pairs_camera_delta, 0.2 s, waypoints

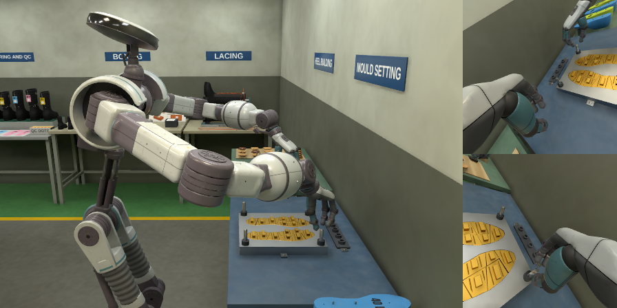R 323 250 1405, 7 97 24, 82 -19 53, 26, tips 21 34 153, 34 81 154, 9 81 154. L 252 72 1805, 1 96 27, -82 -15 56, 25, tips 22 -35 154, 34 -81 155, 9 -80 154. Base. Camera 1547, -1 -97 -26

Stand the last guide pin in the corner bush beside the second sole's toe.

R: position x=-12 y=-35 z=-34 rotation rx=-0.3 ry=-0.2 rz=+0.7 thumb thumb_x=+0 thumb_y=+1 thumb_z=+0 index index_x=+0 index_y=+0 index_z=+0 middle middle_x=+0 middle_y=+0 middle_z=+0 | L: position x=+0 y=+0 z=+0 grip=+1 thumb thumb_x=+0 thumb_y=+0 thumb_z=-1 index index_x=+0 index_y=+0 index_z=-1 middle middle_x=+0 middle_y=+0 middle_z=+0 | base forward=+0 left=+0 turn_left=+0.0
